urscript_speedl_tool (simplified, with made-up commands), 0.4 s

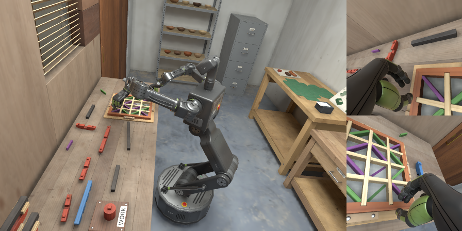R -40 890 1618, 1 100 0, -88 1 48, 17, tips 15 31 124, 23 63 126, 6 63 125, -10 41 65, -22 39 59. L -279 896 1396, -2 100 -2, 81 3 59, 19, tips 15 -30 124, 24 -64 126, 6 -64 125, -10 -40 66, -21 -39 60. Base. Camera 984, 8 54 83, 99 -14 0

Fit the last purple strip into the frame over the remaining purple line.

right: speedl(in_tool([0.001, 0.000, 0.000, 0.00, 0.00, 0.00]), a=5)
right: rq_move(209)
right: set_thumb([0.000, 0.000, 0.000])
right: set_index([0.000, 0.000, 0.000])
right: set_middle([0.000, 0.000, 0.000])
right: set_ring([0.000, 0.000, 0.000])
right: set_little([0.000, 0.000, 0.000])
left: speedl(in_tool([-0.138, -0.235, 0.008, 0.10, 0.04, 0.38]), a=5)
left: rq_move(200)
left: set_thumb([0.000, 0.000, 0.000])
left: set_index([0.000, 0.000, 0.000])
left: set_middle([0.000, 0.000, 0.000])
left: set_ring([0.000, 0.000, 0.000])
left: set_little([0.000, 0.000, 0.000])
set_base([0.000, 0.000, 0.000])
